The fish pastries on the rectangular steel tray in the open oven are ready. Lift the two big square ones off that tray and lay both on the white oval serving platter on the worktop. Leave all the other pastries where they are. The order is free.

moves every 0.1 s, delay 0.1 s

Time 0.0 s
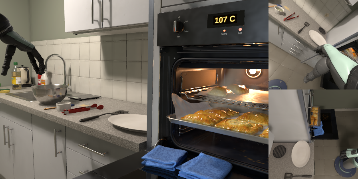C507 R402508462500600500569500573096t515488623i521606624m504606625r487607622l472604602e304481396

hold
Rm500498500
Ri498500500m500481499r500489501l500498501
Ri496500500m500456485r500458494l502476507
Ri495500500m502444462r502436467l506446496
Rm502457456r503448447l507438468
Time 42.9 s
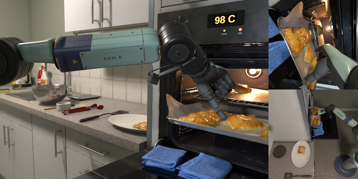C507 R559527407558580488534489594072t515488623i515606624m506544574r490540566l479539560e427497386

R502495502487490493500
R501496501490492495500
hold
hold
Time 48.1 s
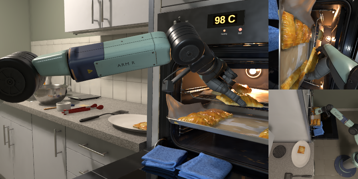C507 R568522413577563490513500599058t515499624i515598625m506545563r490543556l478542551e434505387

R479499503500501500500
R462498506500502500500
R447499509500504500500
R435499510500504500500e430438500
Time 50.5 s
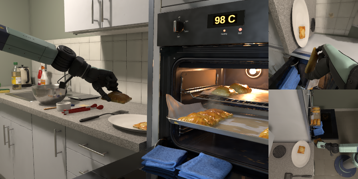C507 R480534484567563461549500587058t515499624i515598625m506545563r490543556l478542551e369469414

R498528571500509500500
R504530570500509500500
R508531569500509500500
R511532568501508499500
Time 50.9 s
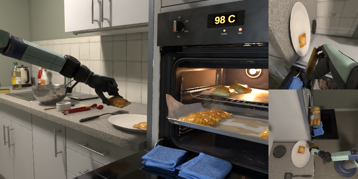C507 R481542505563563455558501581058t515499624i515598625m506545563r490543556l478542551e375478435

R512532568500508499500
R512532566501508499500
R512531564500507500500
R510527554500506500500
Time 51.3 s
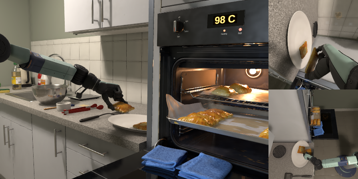C507 R484552526559563449565500576058t515499624i515598625m506545563r490543556l478542551e383494454

R509521542500505500500
R505513527
hold
R501502506
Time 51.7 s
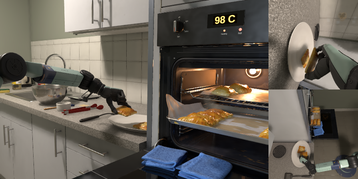C507 R486558537556563447569500573058t515499624i515598625m506545563r490543556l478542551e388507463

hold
hold
hold
R504506506
R508513513500499500500
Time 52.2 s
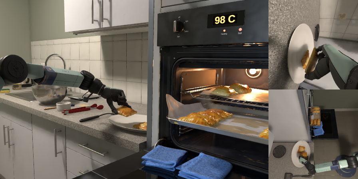C507 R487558537556563447569500573058t515499624i515598625m506545563r490543556l478542551e389507464

R514523522
R517529526500498500500
R517531523
R513529517
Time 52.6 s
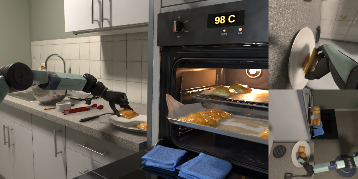C507 R491564543557563447568500574058t515499624i515598625m506545563r490543556l478542551e394520469

R508525512
R505520507
R503513504
hold
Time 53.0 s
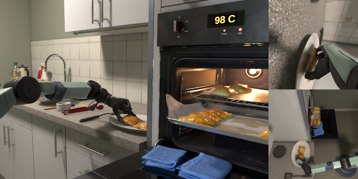C507 R493572547557563448567500574058t515499624i515598625m506545563r490543556l478542551e397528471

R501502501
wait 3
Rt500513501i500488502m500500501r500500501
Rt500503501i500496501m500499505r500498503l501499503
Rt500493500i500505500m500499509r500499505l501498507
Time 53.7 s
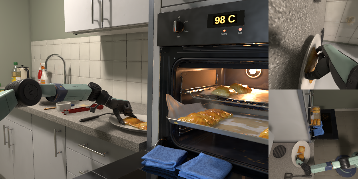C507 R494573548557563448567500574058t515499624i515598625m506545563r490543556l478542551e397528472

Rt500489499i500507499m500501508r500498506l500499505
Rt500489498i500508498m500500506l500499503
Rt500495499i500503499m500499504r500500502l500500502
Rr500500502
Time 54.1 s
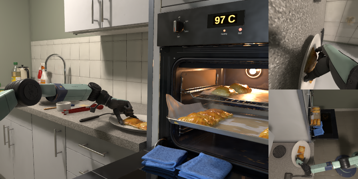C507 R494573548557563448567500574072t515488623i515606624m506544572r490541563l478540557e397528472

Rr500500502
Rr500499503l501500501
Rr500500502
R500497500
R499490500l500499501
R496481497
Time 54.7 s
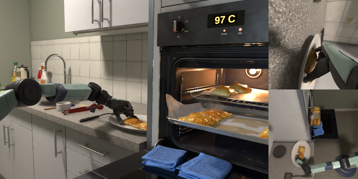C507 R494573548557563448567500574071t515488623i515606624m506543574r490540566l479540559e397528472

R492474492
R486469482
R479466470
R474465460
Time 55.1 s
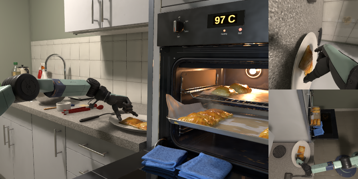C507 R491565545558563448567500574071t515488623i515606624m506543574r490541566l478539560e393517468

R472467455
R475471458
R479477467
R486485478
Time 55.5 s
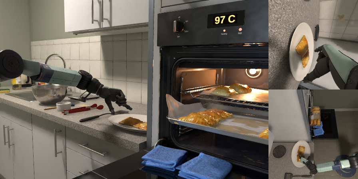C507 R483555532558563448567500574071t515488623i515606624m506543574r490541566l478539560e383498458

R492492488
hold
hold
hold
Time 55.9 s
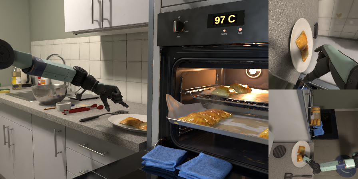C507 R480552528558563448567500574071t515488623i515606624m506543574r490541566l478539560e381494456

hold
hold
hold
hold
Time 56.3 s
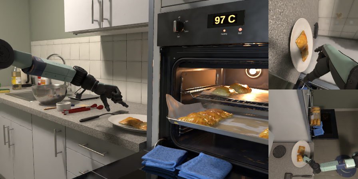C507 R480552528557563448567500574071t515488623i515606624m506543574r490541566l478539560e381494456

hold
hold
hold
hold
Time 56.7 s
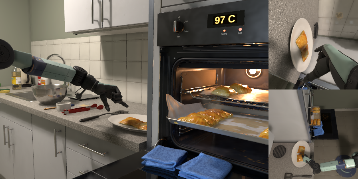C507 R480552528557563448567500574071t515488623i515606624m506543574r490541566l478539560e381494456

done
